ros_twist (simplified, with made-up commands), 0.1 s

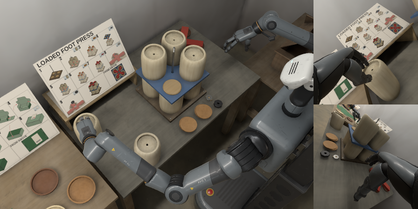R 468 -342 201, 11 13 -98, 60 78 17, 96, tips 17 -13 122, 29 107 123, 6 107 124, -13 40 66. L 670 491 178, 43 -14 -89, -85 28 -45, 29, tips 16 -24 123, 26 -70 125, 6 -70 124, -13 -40 66. Base. Camera 0 740 1399, 37 -38 -84, -72 -70 0

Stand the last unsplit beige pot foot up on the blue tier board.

right_twist: {linear: {x: 0.000, y: 0.000, z: 0.000}, angular: {x: 0.00, y: 0.00, z: 0.00}}
right_gripper: {position: 0.096}
right_thumb: {thumb_x: 0.000, thumb_y: 0.000, thumb_z: 0.000}
right_index: {index_x: 0.000, index_y: 0.000, index_z: 0.000}
right_middle: {middle_x: 0.000, middle_y: 0.000, middle_z: 0.000}
right_ring: {ring_x: 0.000, ring_y: 0.000, ring_z: 0.000}
left_twist: {linear: {x: -0.007, y: 0.008, z: -0.081}, angular: {x: 0.00, y: 0.00, z: 0.00}}
left_gripper: {position: 0.029}
left_thumb: {thumb_x: 0.000, thumb_y: 0.000, thumb_z: 0.000}
left_index: {index_x: 0.000, index_y: 0.000, index_z: 0.000}
left_middle: {middle_x: 0.000, middle_y: 0.000, middle_z: 0.000}
left_ring: {ring_x: 0.000, ring_y: 0.000, ring_z: 0.000}
cmd_vel: {linear: {x: 0.000, y: 0.000}, angular: {z: 0.00}}
